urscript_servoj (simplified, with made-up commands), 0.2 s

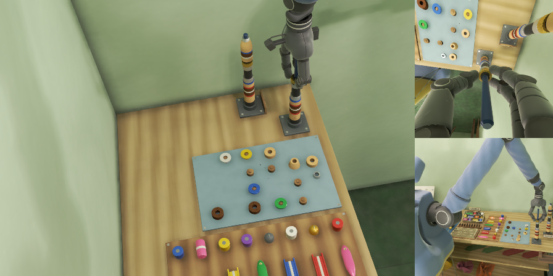R joints -13 147 -34 112 -22 35 -156, 515 -729 206, 0 0 -100, 17 -99 0, 20, tips 0 -22 178, 15 20 179, -15 21 179. Torso joints 569. Base. Camera 696 201 1220, 5 -60 -80, -99 6 -11
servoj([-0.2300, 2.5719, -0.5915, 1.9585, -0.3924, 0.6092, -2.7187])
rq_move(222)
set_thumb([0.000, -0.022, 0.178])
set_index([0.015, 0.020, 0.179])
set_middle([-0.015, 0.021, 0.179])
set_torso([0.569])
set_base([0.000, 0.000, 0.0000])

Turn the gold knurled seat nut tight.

servoj([-0.2306, 2.5700, -0.5905, 1.9570, -0.3945, 0.6101, -2.7113])
rq_move(249)
set_thumb([0.000, -0.006, 0.170])
set_index([0.015, 0.010, 0.174])
set_middle([-0.015, 0.010, 0.173])
set_base([0.000, 0.000, 0.0001])
